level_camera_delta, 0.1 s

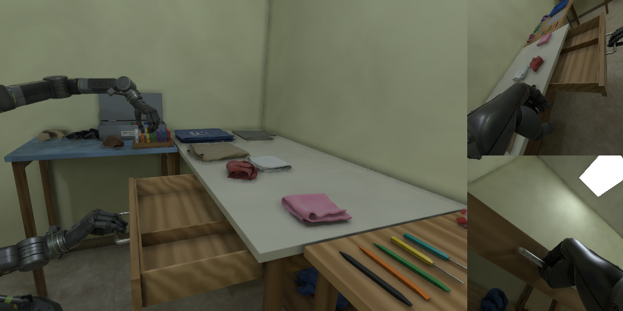R -316 420 700, 87 34 35, 32 -94 13, 0, tips 16 45 123, 21 53 126, 5 47 123, -12 47 121, -27 59 109. L -378 212 1151, 8 100 -5, -88 9 46, 25, tips 15 -27 124, 21 -67 125, 4 -67 125, -12 -67 122, -28 -69 109. Base. Camera 1139, 1 26 96, 100 -4 0

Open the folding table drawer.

R495499496500500500500t502526486i498479491m500495497r500498499l500498500 L500500500500500500501t500500500m500500500r500500500l500500500 B500500500
